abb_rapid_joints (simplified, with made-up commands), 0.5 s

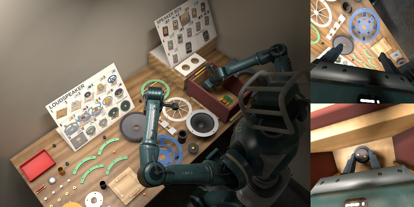R joints 97 50 -121 105 -116 53 67, 516 -251 30, 39 -1 -92, -2 -100 1, 37. L joints 125 57 -100 105 113 -104 82, 407 270 313, 1 0 -100, -54 84 0, 110. Torso joints 381. Base. Camera -107 750 1430, 43 -40 -81, -69 -73 0
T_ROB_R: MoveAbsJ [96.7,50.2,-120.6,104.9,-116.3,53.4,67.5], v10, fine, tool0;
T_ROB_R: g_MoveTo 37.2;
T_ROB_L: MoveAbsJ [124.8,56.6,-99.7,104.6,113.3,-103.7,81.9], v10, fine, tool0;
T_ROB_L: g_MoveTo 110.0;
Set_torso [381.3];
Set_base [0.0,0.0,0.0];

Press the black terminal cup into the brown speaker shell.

T_ROB_R: MoveAbsJ [97.5,50.5,-120.2,105.6,-114.7,54.5,66.4], v10, fine, tool0;
T_ROB_R: g_MoveTo 0.4;
T_ROB_L: MoveAbsJ [125.0,56.7,-99.6,104.7,113.4,-103.9,81.9], v10, fine, tool0;
Set_base [-0.1,0.2,0.0];
